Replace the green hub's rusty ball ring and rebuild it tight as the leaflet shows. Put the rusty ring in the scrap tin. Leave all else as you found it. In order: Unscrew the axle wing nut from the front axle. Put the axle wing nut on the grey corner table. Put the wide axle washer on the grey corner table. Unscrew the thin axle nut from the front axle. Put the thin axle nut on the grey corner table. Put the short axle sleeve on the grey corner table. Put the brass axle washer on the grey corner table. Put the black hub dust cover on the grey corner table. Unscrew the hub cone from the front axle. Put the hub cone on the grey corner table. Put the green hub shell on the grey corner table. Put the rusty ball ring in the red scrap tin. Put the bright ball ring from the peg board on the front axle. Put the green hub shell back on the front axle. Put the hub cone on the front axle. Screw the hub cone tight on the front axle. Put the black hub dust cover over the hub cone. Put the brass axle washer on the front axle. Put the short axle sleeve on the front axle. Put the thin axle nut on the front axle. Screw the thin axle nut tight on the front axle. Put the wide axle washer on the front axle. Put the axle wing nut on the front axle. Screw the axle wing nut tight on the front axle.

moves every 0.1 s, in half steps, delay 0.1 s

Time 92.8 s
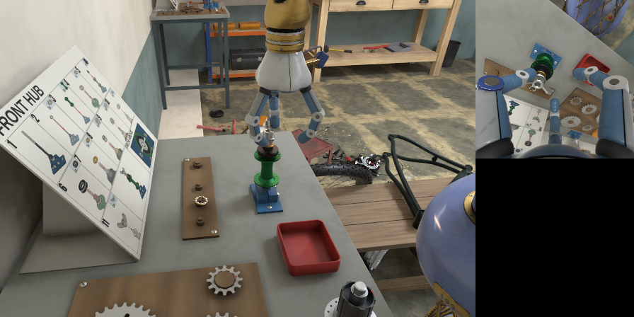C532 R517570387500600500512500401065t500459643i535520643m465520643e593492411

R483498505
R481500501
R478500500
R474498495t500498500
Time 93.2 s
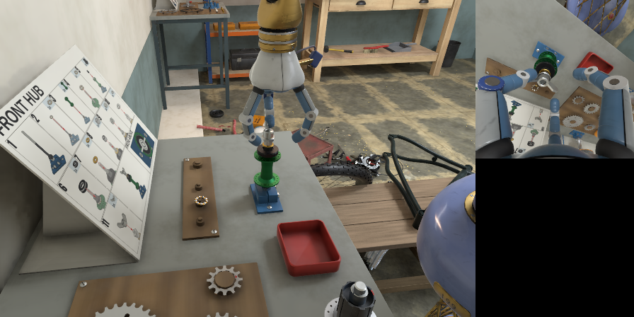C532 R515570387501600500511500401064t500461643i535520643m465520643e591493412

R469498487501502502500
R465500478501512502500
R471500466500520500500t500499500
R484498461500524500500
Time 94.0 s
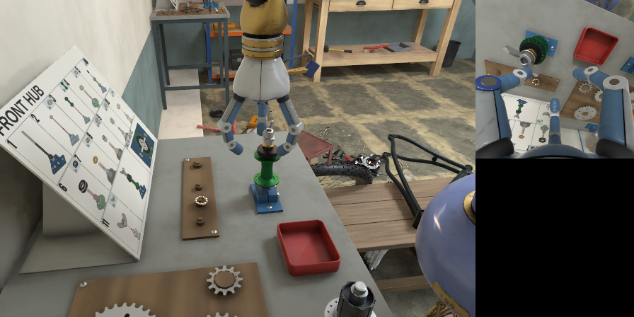C532 R509570377500600501487501401068t500456643i535520643m465520643e583490406

R531500507497526499500t500504499
R527498524497528499500t500502500
R516498534500528500500
R502500542500526500500t500498501
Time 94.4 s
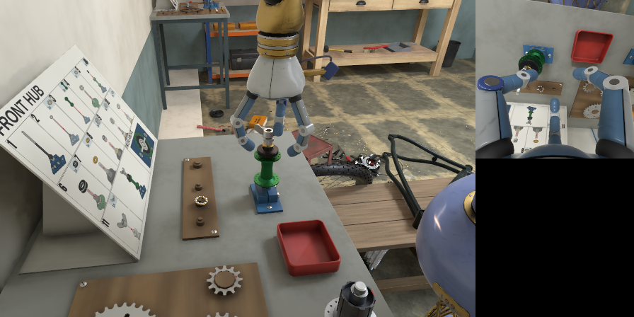C532 R515569379500600500469500405063t500463642i535520643m465520643e589487404

R485500543500526500500
R471500540500526500500t500496501
R460500529500526500500t500496501
R455500516502526499500t500496501
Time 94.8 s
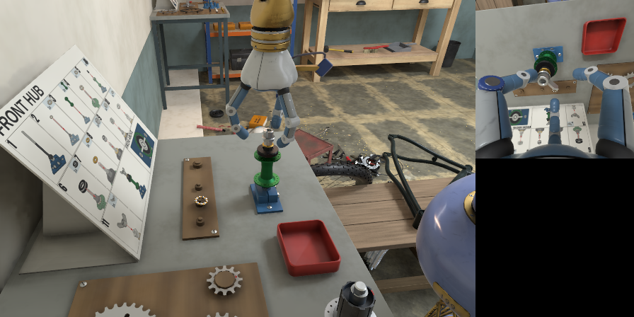C532 R511569387500600500451500413064t500461643i535520643m465520643e589487405

R453500502502526499500t500497500
R458500487501524502500
R467500477501526502500
R481500469501526502500t500503499
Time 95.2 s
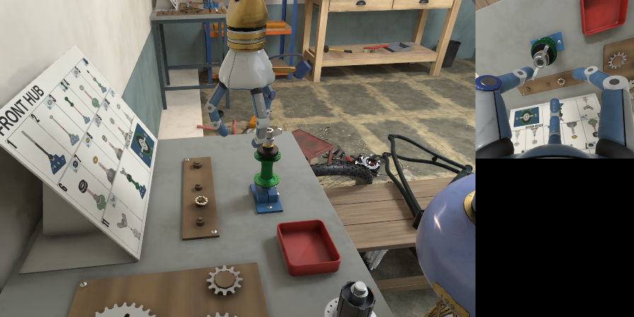C532 R502569387500600500436500423068t500455644i535520643m465520643e581490403

R494498466501526502500t500504499
R511498469500526500500t500505499
R524498479500526500500t500505500
R534500493500526500500t500504500
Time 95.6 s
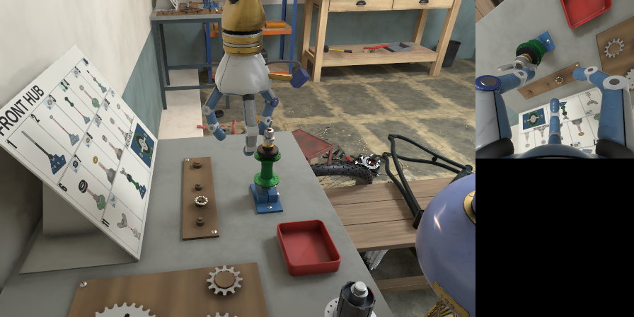C532 R502569381500600500422500437066t500458643i535520643m465520643e578488399

R536500509500526500500
R532500526500526500500
R522498538500528500500t500498501
R510500546500526500500t500496501
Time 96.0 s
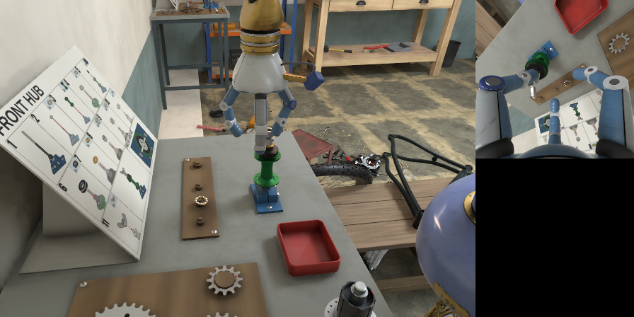C532 R509569384500600500412500452063t500463642i535520643m465520643e584483397

R496500547500526500500
R482500546500526500500t500496500
R470500538500526500500
R460500525500524500500
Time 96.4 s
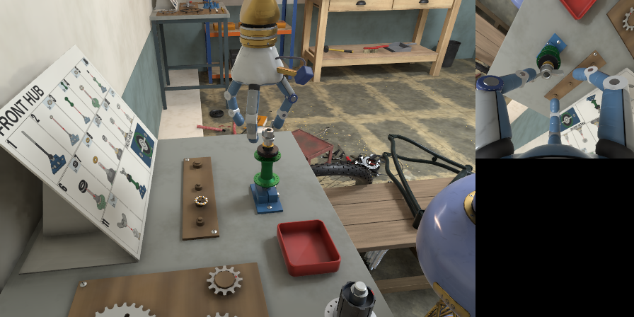C532 R507569393500600500404500471066t500458643i535520643m465520643e585484399

R458500509500524500500
R461500494502526499500t500502500
R471500486503520501500t500503500
R485500489501510502500t500504499
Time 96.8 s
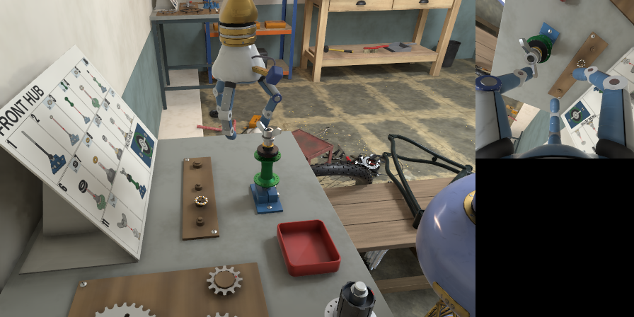C532 R499569394501600500401501488068t500456643i535520643m465520643e578488399

Rt500505499
R500498500
hold
R500500494500506500500t500503500
